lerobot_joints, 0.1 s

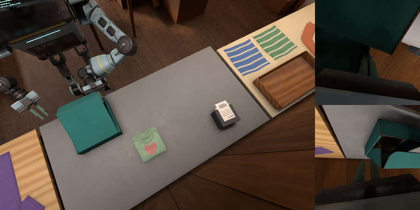R joints 135 58 -111 139 38 -62 71, 506 -185 177, 75 21 -63, -38 91 -15, 15. L joints 108 24 -117 119 -18 -105 122, 550 94 122, 100 6 -2, -7 98 -16, 3. Torso joints 373. Base. Camera 971 198 956, -28 19 -94, 49 87 2
{"right_j1.pos": 135.3, "right_j2.pos": 58.1, "right_j3.pos": -111.4, "right_j4.pos": 138.9, "right_j5.pos": 37.8, "right_j6.pos": -62.2, "right_j7.pos": 71.1, "right_grip.pos": 14, "left_j1.pos": 108.4, "left_j2.pos": 23.7, "left_j3.pos": -116.9, "left_j4.pos": 118.9, "left_j5.pos": -18.4, "left_j6.pos": -104.7, "left_j7.pos": 121.7, "left_grip.pos": 2, "t1.pos": 373.5, "forward.pos": 0.0, "left.pos": 0.0, "turn_left.pos": 0.0}

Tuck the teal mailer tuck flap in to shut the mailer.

{"right_j1.pos": 142.4, "right_j2.pos": 57.6, "right_j3.pos": -112.7, "right_j4.pos": 134.5, "right_j5.pos": 53.3, "right_j6.pos": -56.8, "right_j7.pos": 57.5, "right_grip.pos": 11, "left_j1.pos": 108.5, "left_j2.pos": 23.7, "left_j3.pos": -116.7, "left_j4.pos": 119.0, "left_j5.pos": -18.3, "left_j6.pos": -104.8, "left_j7.pos": 121.7, "left_grip.pos": 4, "t1.pos": 372.4, "forward.pos": 0.1, "left.pos": 0.0, "turn_left.pos": 0.0}
